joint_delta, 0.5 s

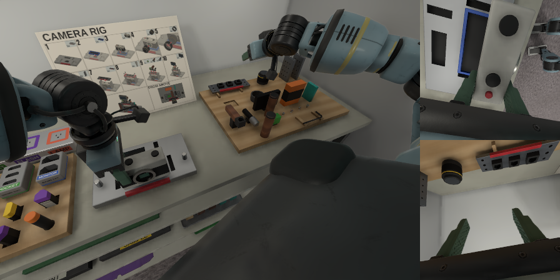R joints 136 87 -104 104 43 -56 54, 571 -613 192, 71 -43 -55, 44 89 -12, 74. L joints 147 -3 -123 84 -55 62 -38, 493 -51 101, 1 -2 -100, -95 32 -1, 42. Torso joints 365. Base. Head -42 48. Camera 188 -52 464, 50 -44 -74, -66 -75 0

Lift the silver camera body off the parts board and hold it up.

R493345417188598437676500 L503502502501504500499490 T499 E501500
